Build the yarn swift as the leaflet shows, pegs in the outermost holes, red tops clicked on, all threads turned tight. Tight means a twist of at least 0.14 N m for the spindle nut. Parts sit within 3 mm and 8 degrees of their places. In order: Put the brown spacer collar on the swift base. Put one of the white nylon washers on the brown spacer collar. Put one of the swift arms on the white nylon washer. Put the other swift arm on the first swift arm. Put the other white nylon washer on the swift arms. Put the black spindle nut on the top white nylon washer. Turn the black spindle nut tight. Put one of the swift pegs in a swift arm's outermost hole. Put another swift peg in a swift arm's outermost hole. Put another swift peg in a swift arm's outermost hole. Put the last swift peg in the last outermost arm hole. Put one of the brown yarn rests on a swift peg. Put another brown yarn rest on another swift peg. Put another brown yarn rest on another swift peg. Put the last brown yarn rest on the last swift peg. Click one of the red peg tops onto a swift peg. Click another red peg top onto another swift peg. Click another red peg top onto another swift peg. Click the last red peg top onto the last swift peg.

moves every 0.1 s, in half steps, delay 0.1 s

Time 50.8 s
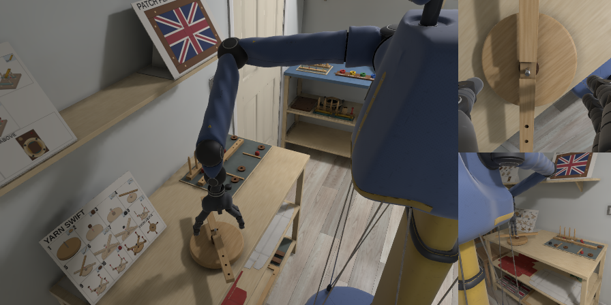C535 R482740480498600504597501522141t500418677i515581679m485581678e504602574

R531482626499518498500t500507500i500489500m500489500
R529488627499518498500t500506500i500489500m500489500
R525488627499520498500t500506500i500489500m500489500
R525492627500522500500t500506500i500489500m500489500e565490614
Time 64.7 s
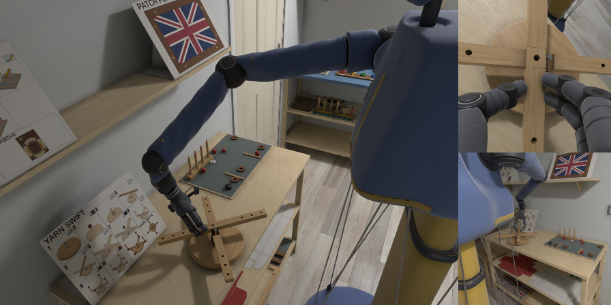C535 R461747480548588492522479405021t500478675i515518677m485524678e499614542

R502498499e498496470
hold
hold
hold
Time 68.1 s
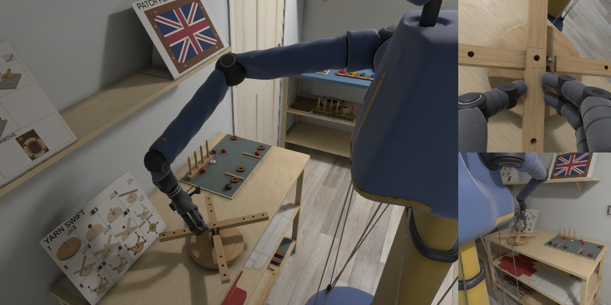C535 R462747482546588490517480404021t500478675i515518677m485523678e499613548

hold
hold
hold
Rt500521492i500490497m500473487
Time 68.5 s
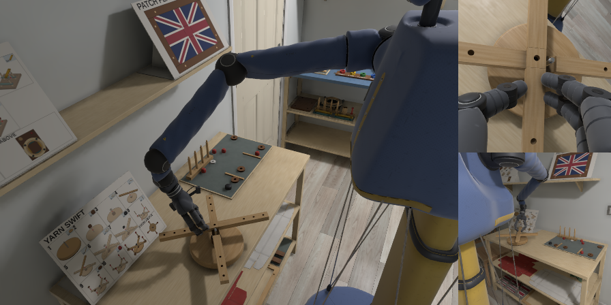C535 R463747482546588490517480404021t500478675i515518677m485523678e499613548

R503498497500500500500
R504498498499500503500
R502498499499502503500
R503498501499502503500
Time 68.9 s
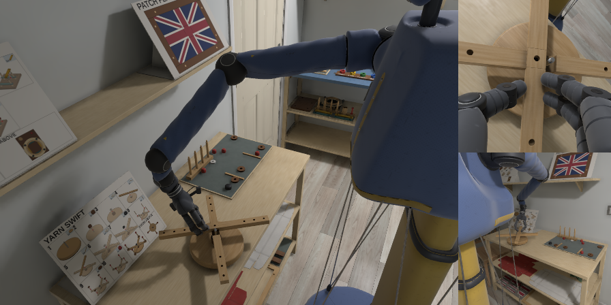C535 R463747482545589490517480404021t500477676i515518678m485522677e499613550

R502502499
R502502499t500523490
R501502497
R501502497
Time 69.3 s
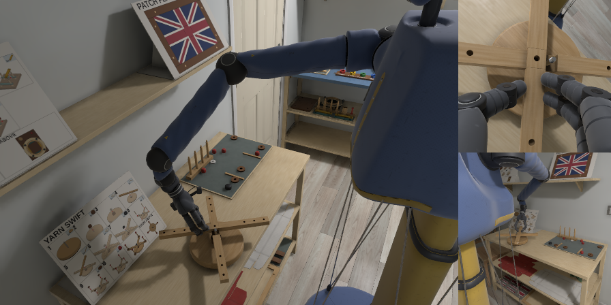C535 R463748482544589489517480404021t500477676i515518678m485522677e499614550

hold
hold
R504500498501500502500t500518493i500492497m500479491
Rt500507498i500497499m500492497
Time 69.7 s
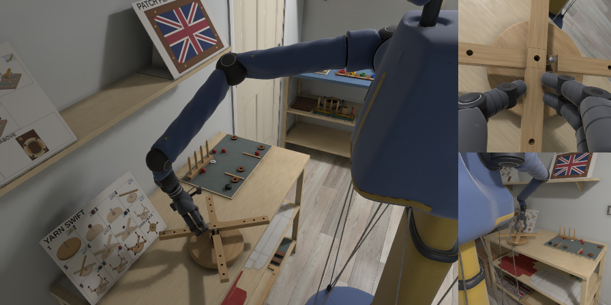C535 R463749482544589489517480404021t500477676i515518677m485523677e499614550

Rt500499500i500501500m500501500
Rt500498500i500502500m500502500
Rt500497500i500504500m500502500
Rt500496500i500505501m500503500
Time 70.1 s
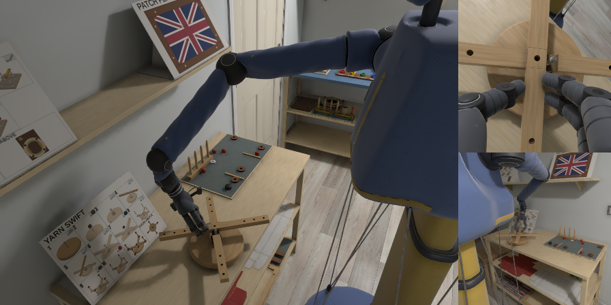C535 R463749482544589489517480404025t500475676i515519677m485525678e499614550

Rt500490500i500515501m500509500
Rt500492500i500516500
Ri500512500m500505500
Ri500504500
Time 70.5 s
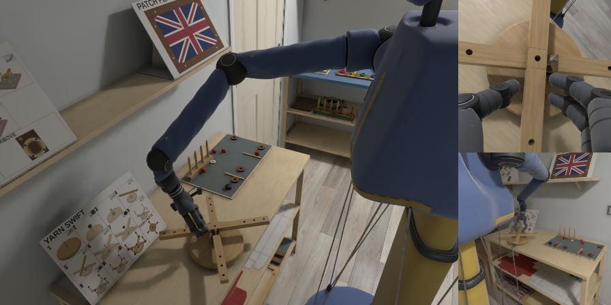C535 R463749482544589489517480404045t500466676i515534678m485533678e500614551

Ri500499500
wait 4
R501498497
hold
hold
hold
Rt500498501i500502501m500502501
Rt500485505i500514504m500515504
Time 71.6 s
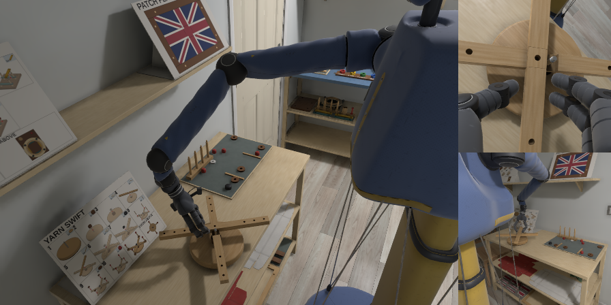C535 R463749482544589489517480404046t500465676i515534678m485533678e499614550

R501496497t500465506i500535505m500535505
Rt500451501i500543502m500544502
Rt500460497i500540497m500540497
Rt500474494i500526495m500526495
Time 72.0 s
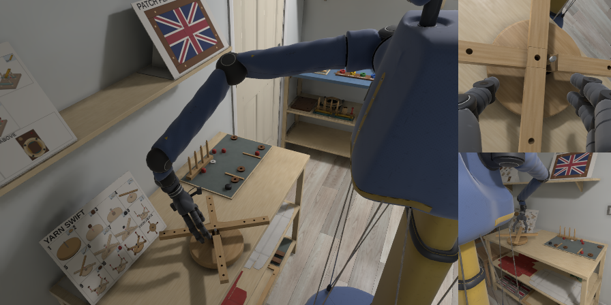C535 R462749482544589489517480404133t500420681i515575682m485576682e499614550

Rt500488496i500515496m500515496
Rt500494498
Rt500497499
Rt500507500i500493500m500492500
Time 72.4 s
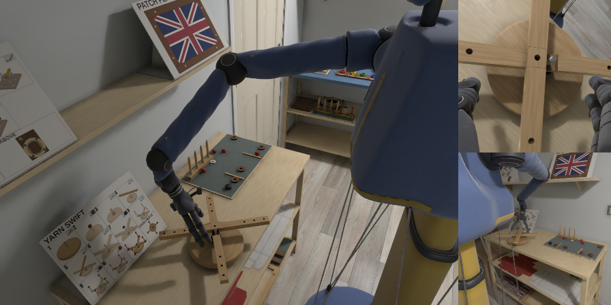C535 R462749482544589489517480404152t500408677i515590678m485590678e499614550

R503498497501500502500t500512500i500488500m500488500
R503500497502502504500t500512500i500489500m500489500
R504500498501502506500t500509499i500490499m500490499
R504500498501500508500t500507499i500490499m500489499
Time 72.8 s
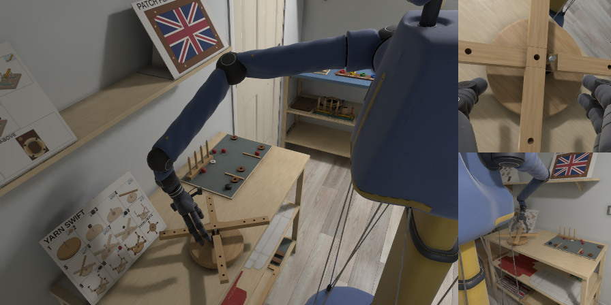C535 R463749482541590489517481403133t500421677i515577678m485577678e500614552

R504500498502500510500t500506500i500489500m500489500
R505502496503502512500t500506500i500488500m500488500
R503502497504502514500t500507500i500488500m500487500
R503502497505502515500t500508500i500488500m500488500
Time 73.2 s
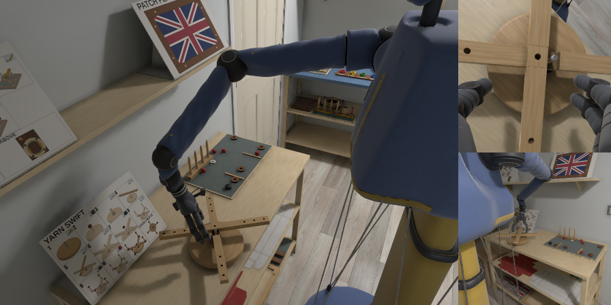C535 R463750481534594491517484403111t500429677i515563678m485562678e500613557

R505502496505502515500t500508500i500488500m500488500
R507504495505502517500t500508500i500488500m500488499
R505504496505502517500t500509500i500488496m500488495
R503502497505502517500t500510500i500488491m500488490
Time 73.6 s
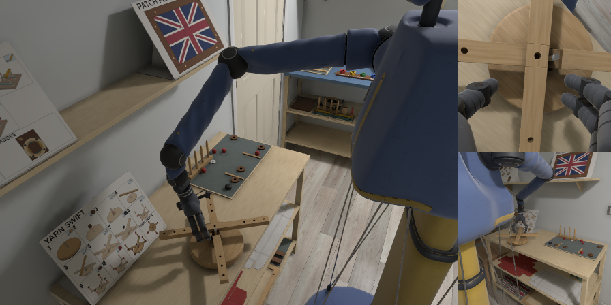C535 R463751481523597494518490402087t500439677i515548677m485547677e501611561

R505502496504502518500t500510500i500487484m500486483
R505502496504500518500t500510500i500489486m500489487e499492507
R505504496505500515500t500511494i500497493m500496493
R503502497505502515500t500512489i500497497m500498498
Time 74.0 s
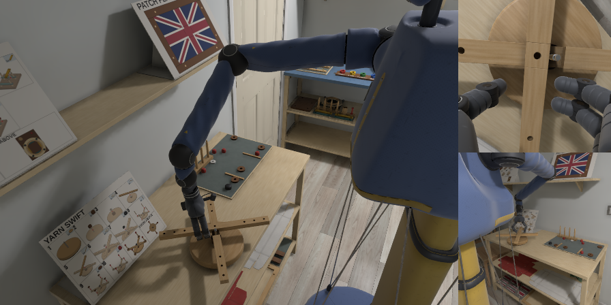C535 R463752481510600498518496402058t500454674i515534662m485533661e501610563

R503502497504502514500t500512484i500499498
R503500497503502512500t500511489i500500499m500500499
R503500497502500510500t500509499i500495498m500495498
R504500498501500508500t500498502i500499500m500500499
